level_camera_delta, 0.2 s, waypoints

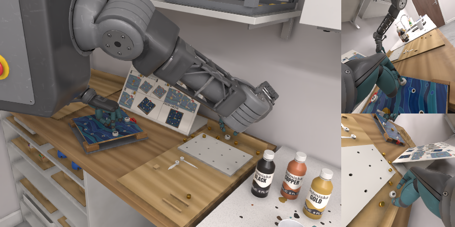R 270 570 1012, 10 98 18, -86 0 51, 19, tips 15 23 124, 15 70 125, 6 43 75, -10 40 66. L -179 562 971, 32 95 -6, -93 32 20, 0, tips 21 -44 80, 18 -45 124, 7 -44 74, -10 -40 66. Base. Camera 1522, 3 45 89, 100 -6 0

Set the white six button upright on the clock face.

R499506502500500500499t500500500i500500500m500500500r500500500 L500503500t500500500i500498501m500500500r500500501 B500500500
